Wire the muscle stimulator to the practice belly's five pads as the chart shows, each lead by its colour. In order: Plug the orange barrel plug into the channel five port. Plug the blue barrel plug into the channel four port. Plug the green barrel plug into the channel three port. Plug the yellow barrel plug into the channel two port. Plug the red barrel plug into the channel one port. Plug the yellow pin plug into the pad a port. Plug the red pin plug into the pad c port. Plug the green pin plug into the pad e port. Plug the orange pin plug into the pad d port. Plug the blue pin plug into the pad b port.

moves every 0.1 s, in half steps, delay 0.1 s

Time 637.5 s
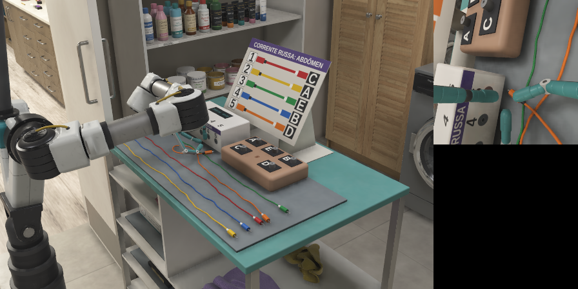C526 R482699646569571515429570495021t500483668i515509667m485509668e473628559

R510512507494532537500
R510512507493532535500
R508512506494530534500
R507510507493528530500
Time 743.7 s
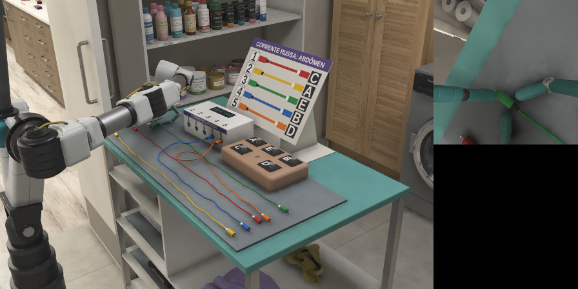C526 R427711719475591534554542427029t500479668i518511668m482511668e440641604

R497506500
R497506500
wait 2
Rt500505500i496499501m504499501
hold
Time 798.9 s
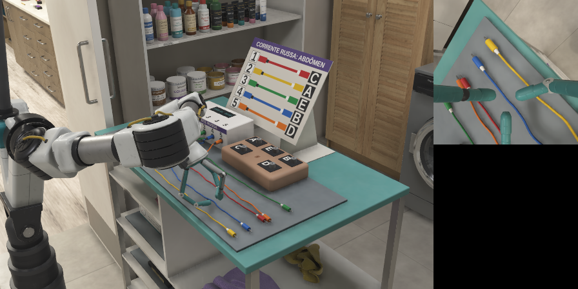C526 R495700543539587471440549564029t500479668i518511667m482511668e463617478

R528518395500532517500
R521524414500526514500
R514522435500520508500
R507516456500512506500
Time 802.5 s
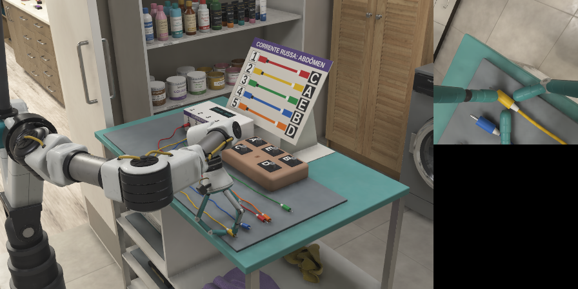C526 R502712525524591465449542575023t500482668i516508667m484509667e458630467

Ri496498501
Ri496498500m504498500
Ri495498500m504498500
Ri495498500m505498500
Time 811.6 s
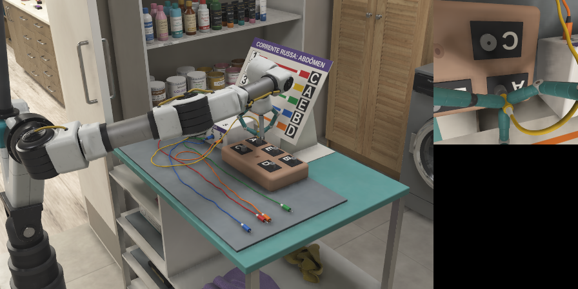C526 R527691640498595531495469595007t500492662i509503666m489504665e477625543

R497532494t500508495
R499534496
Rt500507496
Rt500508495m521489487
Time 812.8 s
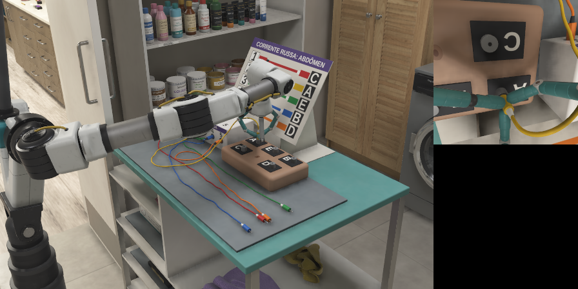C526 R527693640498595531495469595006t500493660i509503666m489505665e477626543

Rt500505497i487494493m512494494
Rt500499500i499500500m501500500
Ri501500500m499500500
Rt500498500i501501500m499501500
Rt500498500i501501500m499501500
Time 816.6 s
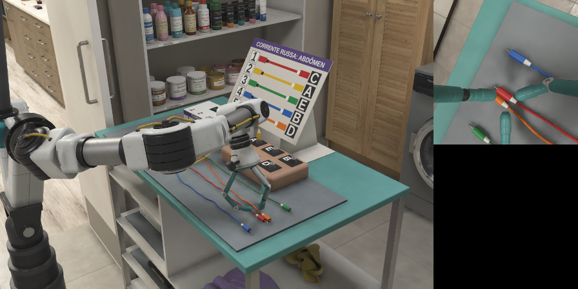C526 R521705542523591466450541576028t500479668i518510667m482510667e468619487

hold
hold
hold
R497502508
R496510516
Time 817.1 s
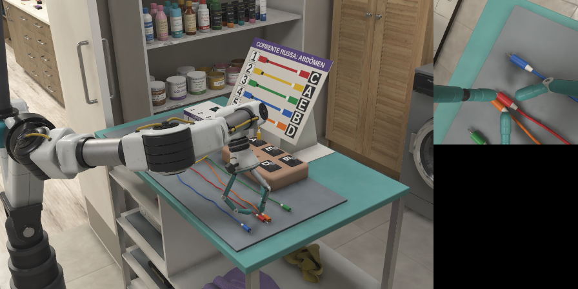C526 R521705541524591465449542575028t500479668i518510667m482510667e468619487

R494518520500498500500
R494524517
R499522504
R504516493
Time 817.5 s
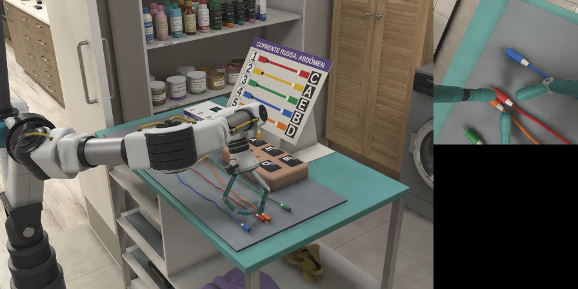C526 R521708543524591465449542575028t500479668i518510667m482510667e469620489

R511508483
R517500475
R518498470
R518496470m500500501
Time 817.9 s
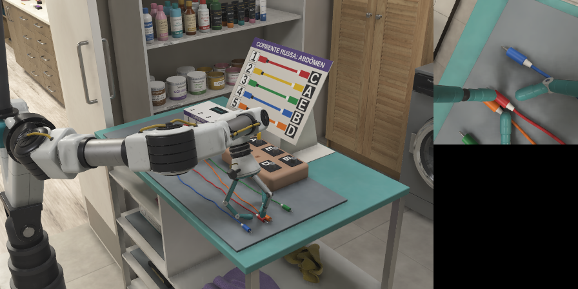C526 R523711541524591465448542575028t500479668i518510667m482510667e469622487

R514496477e499518484
R508494489e500518489
R500492503e501514499
R494488517
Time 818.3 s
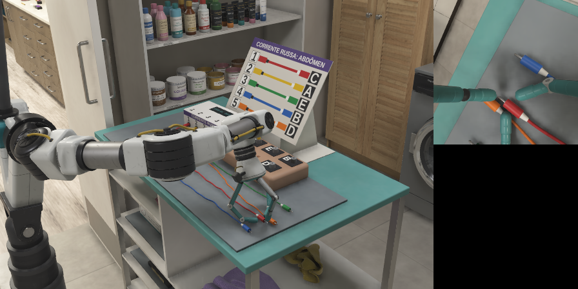C526 R525711537524591465448542575029t500479668i518510667m482510668e468623485

R487492524
R486498525
R489508517
R492512508
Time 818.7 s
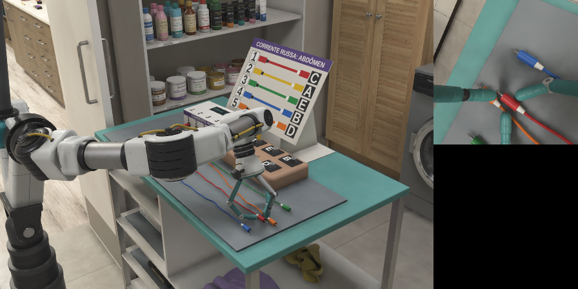C526 R524710541524591465448542575028t500479668i518510667m482510668e469623487

R494512503
R496510501
hold
Rm500503501
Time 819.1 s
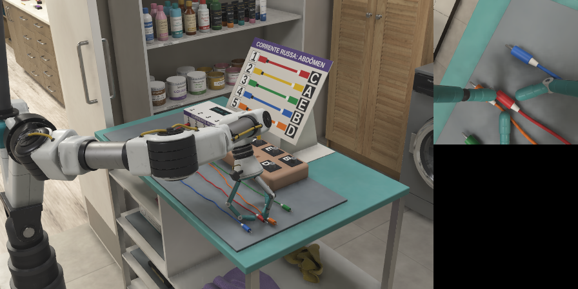C526 R524712541524591465449542575028t500479668i518510667m482508666e470624488

Rm500504502
Ri500501501
Rm499505503
hold
Rt500505500i496499501m504501502
Rm504500502
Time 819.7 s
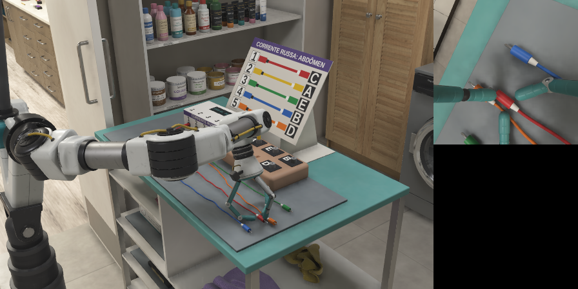C526 R524712542524591466449542575027t500479668i518510667m482508666e470624488

Rt500505500i496498501
Rt500500499i496498500m500502501
Rt500500499i495498500
Ri495498500m500502501
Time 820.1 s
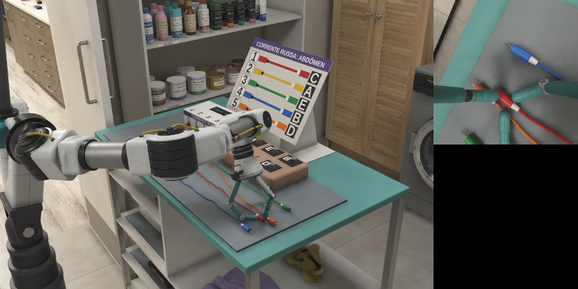C526 R524712542524591466449542575021t500482668i513507668m483507666e470624488

Rt500501500i499500500m502502501
Rt500504498i497498497m505500499
Rt500507497i495497496m508498498
Rt500507496i494496496m509498497
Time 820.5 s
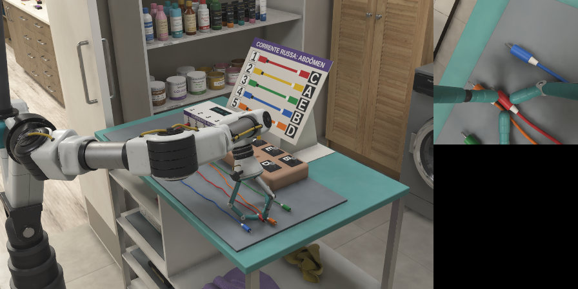C526 R524712542524591466449542575018t500483667i510506666m483507666e470624488

R496500499t500506498m508498498
R496494499i495497498
R496484499
R496474499t500505498i494497497m506498498
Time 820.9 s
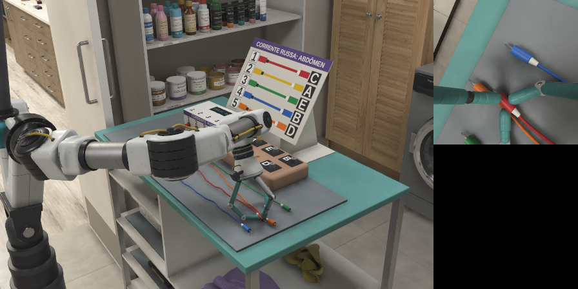C526 R524712541524591465448542575013t500487666i510505666m487507666e470624488

R497466500
R497470500t500504498i492496496m506497498
R499476501
hold
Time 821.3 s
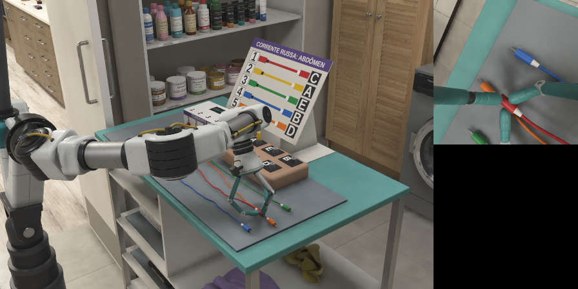C526 R524707541524591465448542575012t500488665i510505667m487506666e469623487

hold
R496496501
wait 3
R497492503501502501500t500505498i492496495m508497496
R496484510504504501500t500507496i489494493m511496494
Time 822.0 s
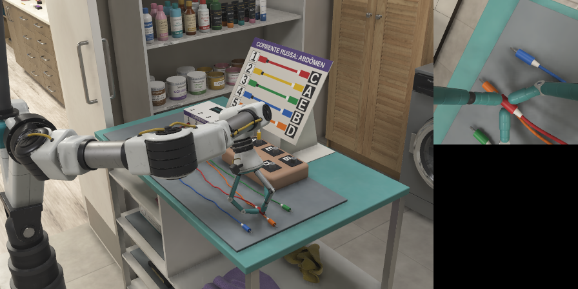C526 R524706541524591465448542575012t500488665i510505667m487506666e469623487

R496468527513506504500t500508496i488494493m511495494
R494456545521510507500
R493450569530512510500
R490452589535516510500t500506497
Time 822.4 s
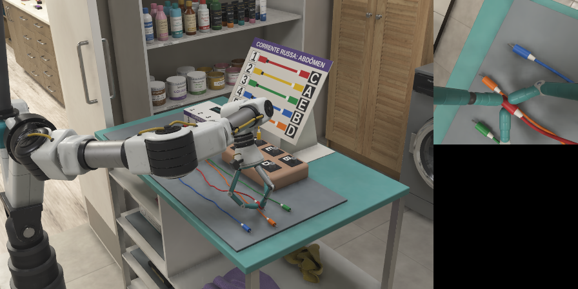C526 R523703545521593470450537578010t500489665i510505667m488506666e469622487

R489458605538516513500t500503499i492496496m507497497e510496527
R487464612541518513500e511494531
R487466615541518513500i492497496e513500530
R487466615541518513500
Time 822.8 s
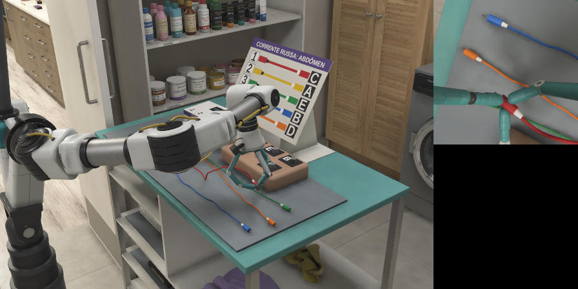C526 R521696565511599491457513589010t500489665i510504667m488506666e471620493

R486468613541518513500t500504498i491497495m508497496
R486468613541518513500i490496495m509497496
R486468613541518513500
R484470615541518513500
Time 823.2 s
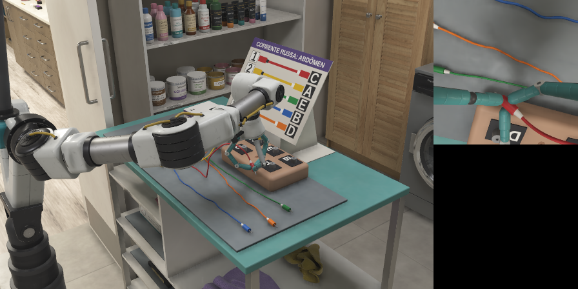C526 R519692582504599510465492593010t500489665i510504667m488506666e473621497

R484470615542518514500t500505497i490496494m509497495
R484472615542518514500
R484470615544518513500t500506496i489496493m511496494e510524518
R483472613541518513500i488495493e508522520
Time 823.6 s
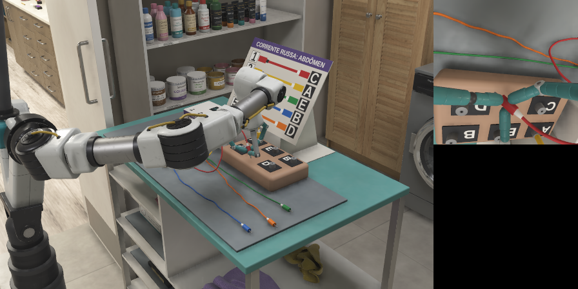C526 R516686605498594535478466591010t500489665i510505667m488506666e475625502

R484476609541518513500
R486484599540516511500t500506497
R489502576535514510500
R492518551528512508500
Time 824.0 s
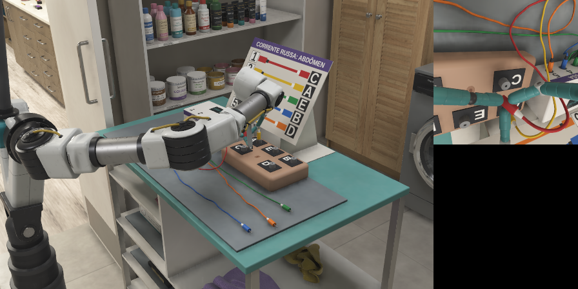C526 R514683622496585553489447584010t500490665i510505667m488506666e476628505

R494526525520508506500
R494528511t500503499i491497495m508498496
R496522504506502500500
R496512501503502500500
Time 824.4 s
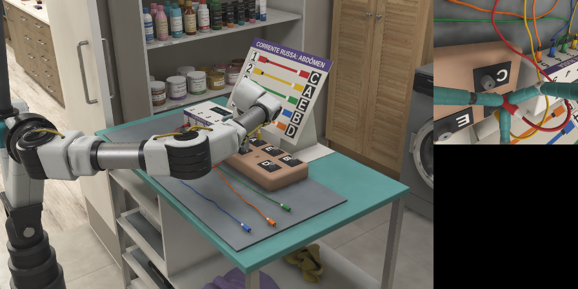C526 R513686630496577563495436577010t500490665i510505667m488506666e476634503

hold
R497500500
hold
hold
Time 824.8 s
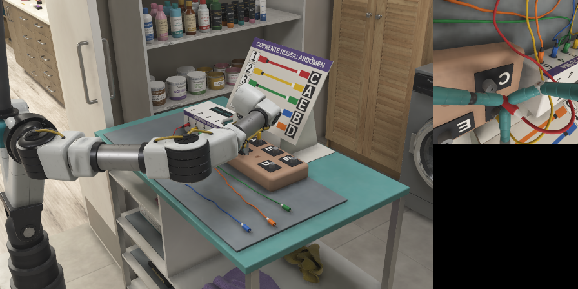C526 R513688630496577564496436576010t500490665i510505667m488506666e476635503

hold
R496502499
R496506499
R496510499
R496510501
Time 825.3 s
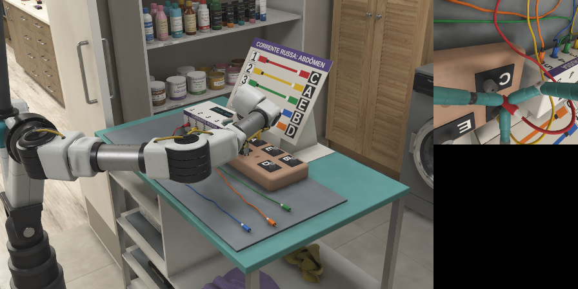C526 R513688630496577564496436576010t500490665i510505667m488506666e476635503

R496508501
hold
hold
R496502499492498500500
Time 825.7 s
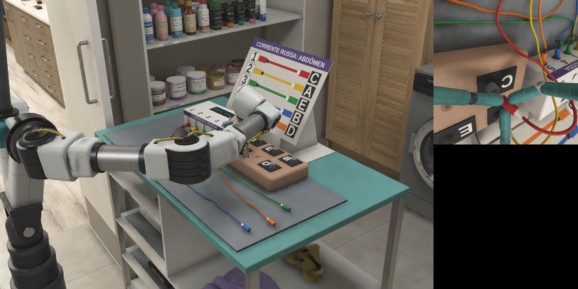C526 R513690630496577564496436576010t500490665i510505667m488506666e476635503

R497504497482498499500i489497494m510497495
R496504496473498499500t500504498i488496493m511496494
R496504496466500497500i487495492m512495493
R497502494463500497500i487495493
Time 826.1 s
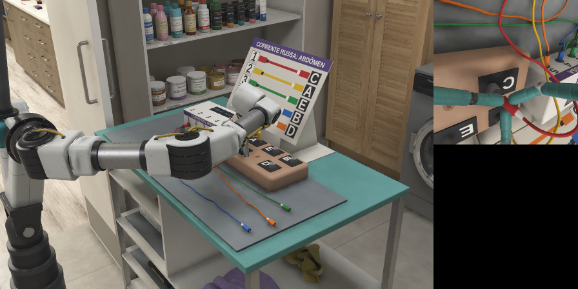C526 R513691629496581558495441581009t500491665i509506667m488507666e477633506

R499502493460500497500m511495494
R500502492463502497500
R500504492466502497500
R499508493476502499500m512495494
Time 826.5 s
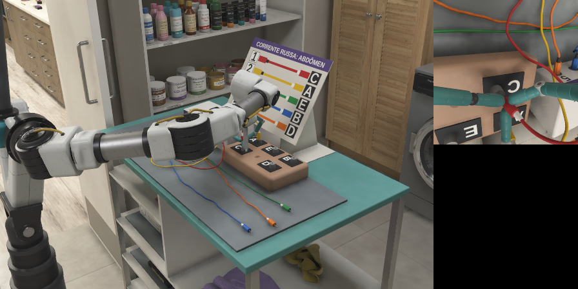C526 R513691627498592539494461592008t500493664i509505666m488506665e478625518

R499512493
hold
Rm512496495
R499504499i487497494
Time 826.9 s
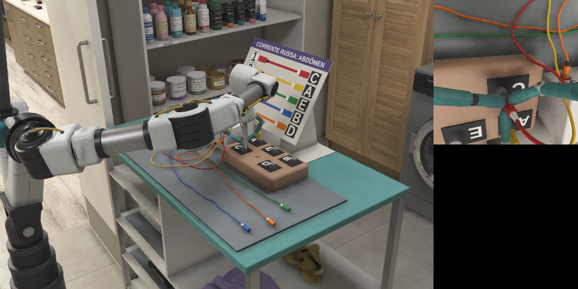C526 R513693626498595531495469595007t500493664i509505666m488506665e478624521

R497496500
Ri486497493m512496494
R497496500
Rt500499501i488498494m511497495
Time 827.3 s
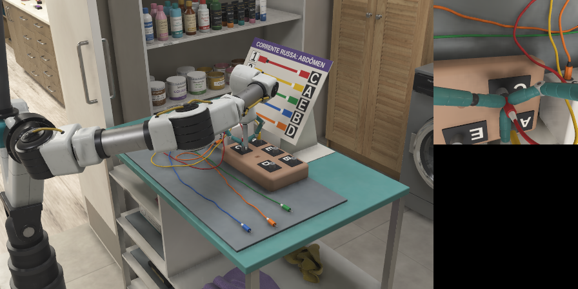C526 R513693626498595531495469595007t500493664i509505666m488506665e478624521

Rt500497502i490499495m509498496
hold
Rt500501498i493496496m506497497
Rt500503497i491495495m508496497
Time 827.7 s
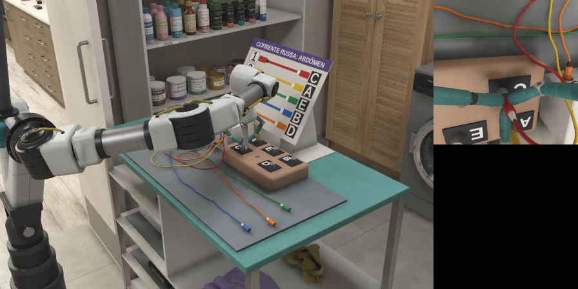C526 R513693626498595531495469595009t500490665i509505666m488506665e478624521

R497498500t500507495i487493492m512494494
R499502499t500504498i489495494m510496495
R499508496t500505497i486494492m513495493
R499518496t500506496i484493490m515493491
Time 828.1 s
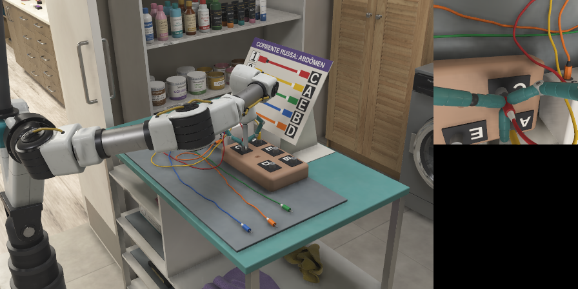C526 R513693626498595531495469595007t500493663i509504666m488505665e478624521

R499530496t500508495i482492488m517492490
R499534496t500509495i479490487m520491489
R500530494t500510495i477489485m522489487
Rt500508497
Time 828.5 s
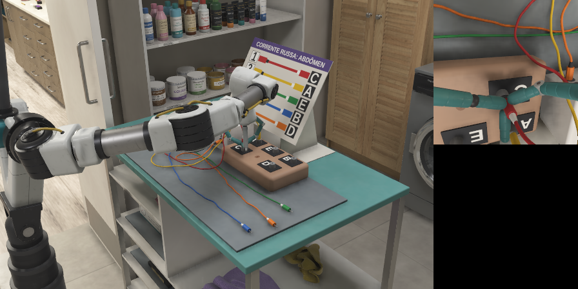C526 R513694626499595532495468595006t500495660i509504665m488506665e478625521

R499518496i477488484m522488486
R499510496t500509495i478488485m521488487
R497500497
R499494499
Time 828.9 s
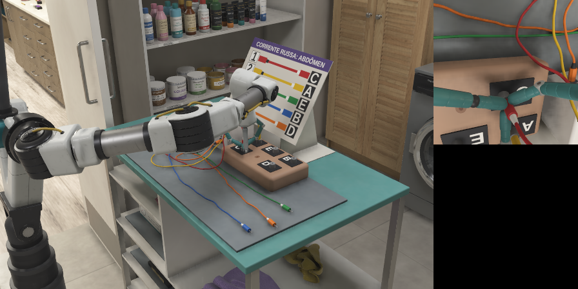C526 R513695626498595532495468595006t500495660i509505666m488506665e478625521

hold
hold
hold
R497496497t500505497i488494493m511494494
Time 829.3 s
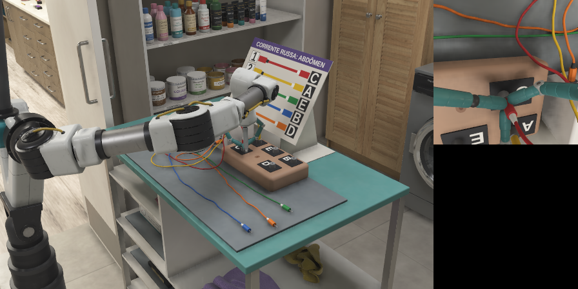C526 R513695626498595531495469595006t500495661i509504666m488506665e478625521

Rt500500499i499500500m501500500
Rt500499500i501500500m499500500
Rt500498500i501501500m499501500
Rt500497501i502501500m498501500
Ri502501500m498501500
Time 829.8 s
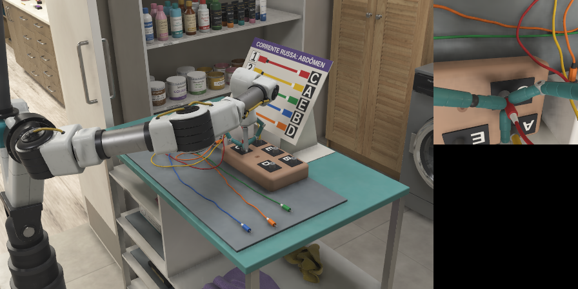C526 R513695625498595531495469595009t500494661i511505667m487507666e478625521

Rt500491503i508505500m494504501
Rt500490504i506505500m496503501
Rt500491504m498502501
Rt500495503
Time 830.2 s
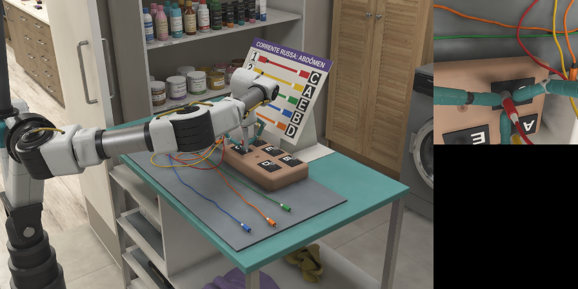C526 R513695625498595531495469595025t500483665i518510667m482510667e478625521

R496496501
R497494500
R496486499t500499501e500492503
R497476494
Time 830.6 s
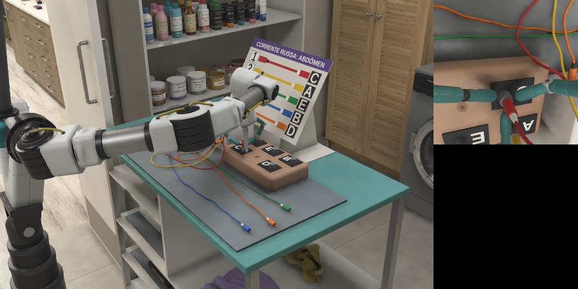C526 R513695625498595531495469595028t500480667i518510667m482510667e478625521

R497466483
R500456466499498499500
R503458443494496497500
R507468422489492497500
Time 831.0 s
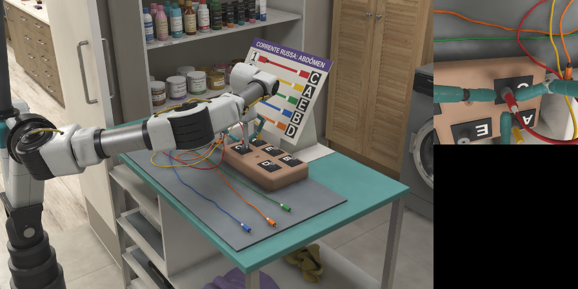C526 R514689620499595530494470595028t500479667i518510667m482510667e477621517

R510486405482486496500
R513504394475482492500
R516516388470478490500
R516522385469478489500
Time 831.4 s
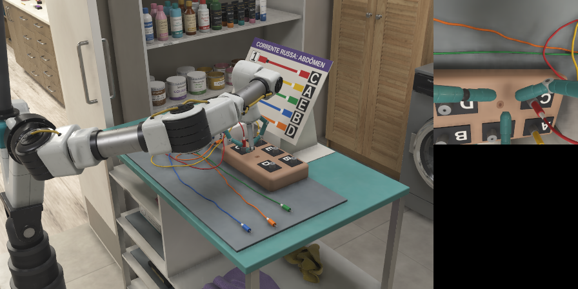C526 R516688606500598521486479597028t500479667i518510667m482510667e476620511

R517526384467476490500
R517526384466476489500e490494465
R514528384466476489500e487492465
R514526384466476489500
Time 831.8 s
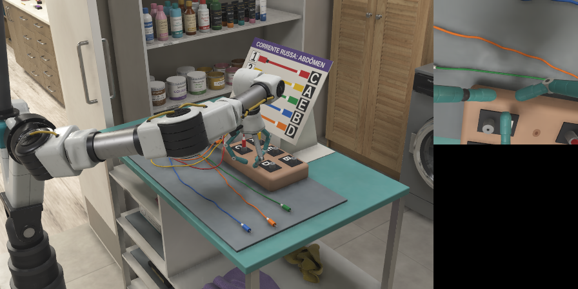C526 R520693583505600501470500595028t500479668i518510667m482510667e474618503

R514528384466476489500
R516528385466476489500
R520526395467478490500
R527526411469480489500
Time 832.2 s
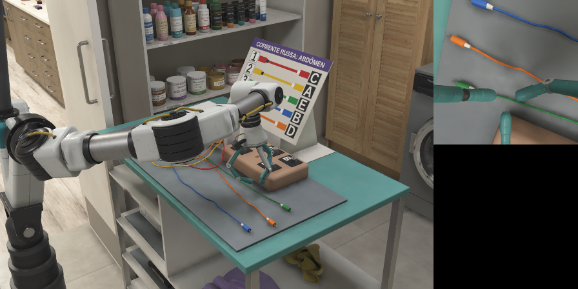C526 R524698563513598484458520589028t500479668i518511667m482510667e472619496

R540526435470480490500
R552526462473482490500
R559524483477484492500
R562522497480486492500
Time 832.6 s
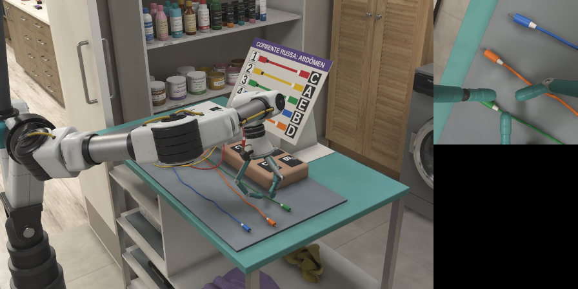C526 R532703553520594471450535580028t500479667i518511667m482510667e473619498

R552516501484488493500
R535510501
R518504501494496497500
hold
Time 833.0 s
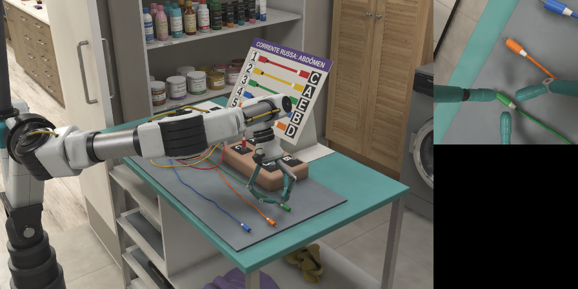C526 R540705553524591466448541574028t500479668i518511667m482510667e474620504

hold
hold
hold
R501504501500498500500
R506510503500496500500
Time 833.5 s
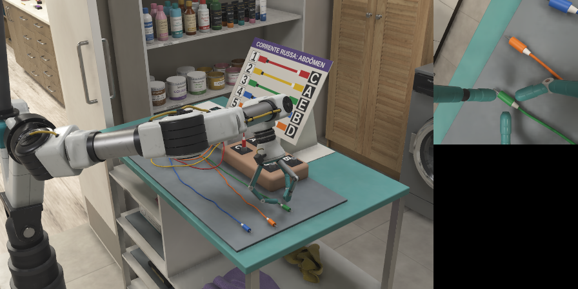C526 R541705553524591466447542574028t500479668i518511667m482510667e475620505

R508520503e506508514
R507526504
R504526501499498499500
R501522501
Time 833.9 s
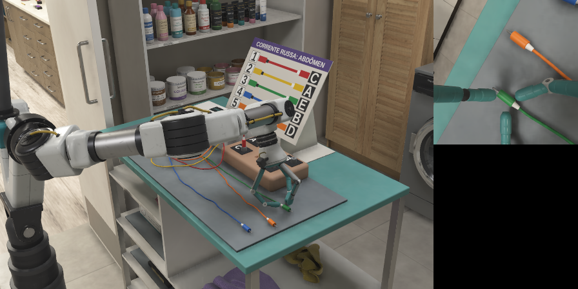C526 R542710554525591466446542573028t500479668i518511667m482510667e475621506

R499518499
R497512500
hold
Ri500501501
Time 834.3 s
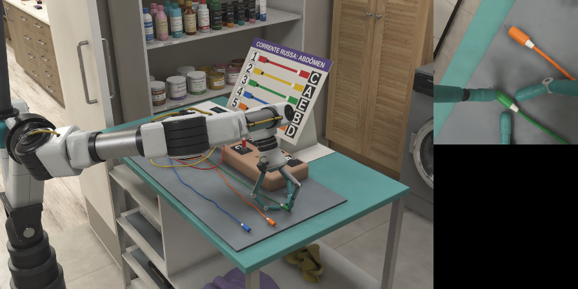C526 R543712554525590466446543572028t500479668i518509666m482509666e476622507

Rm500502502
Ri500502502
hold
Ri500502502m499503502
Rt500505500i496499501m504499501
hold
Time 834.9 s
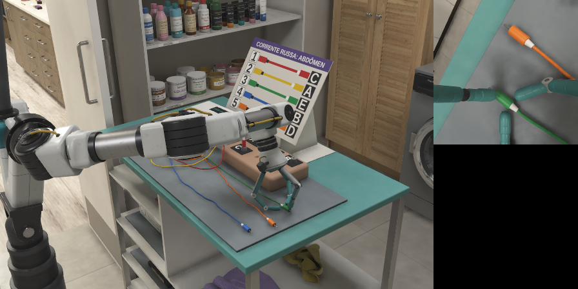C526 R543712554525591466446542573027t500479668i518509667m482509667e476622507

Rt500505500
Rt500499500i496499501m504499501
Ri496498501m504498501
Ri496498500m504498500
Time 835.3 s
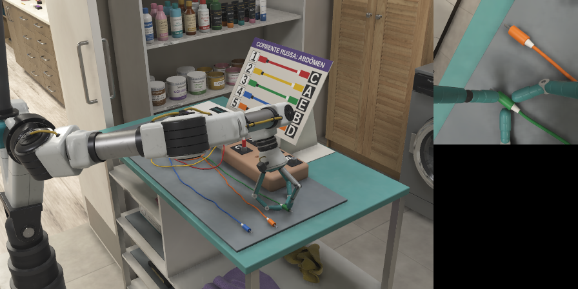C526 R543712554525591466446542573018t500482667i513507667m487506667e476622507

Ri495498500m505498500
Ri499501500m501501500
Rt500503499i497499499m503499499
Rt500506497i494498496m506498496
Rt500507497i492497496m508497496
